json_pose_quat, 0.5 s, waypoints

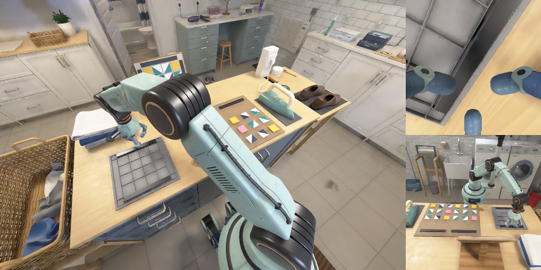R 534 274 50, 0 0 -100, 100 0 0, 37, tips 0 -27 132, 23 13 133, -23 13 133. Base. Camera 41 175 601, 53 -29 -79, -48 -88 0
{"arm": {"position": [0.534, 0.274, 0.050], "rotation": [0.000, 0.708, 0.706, 0.002], "gripper": 0.037, "thumb": [0.000, -0.027, 0.132], "index": [0.023, 0.013, 0.133], "middle": [-0.023, 0.013, 0.133]}, "base": [0.000, 0.000, 0.000]}

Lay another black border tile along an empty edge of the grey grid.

{"arm": {"position": [0.566, 0.072, 0.069], "rotation": [0.002, 0.708, 0.706, -0.002], "index": [0.024, 0.014, 0.133]}}
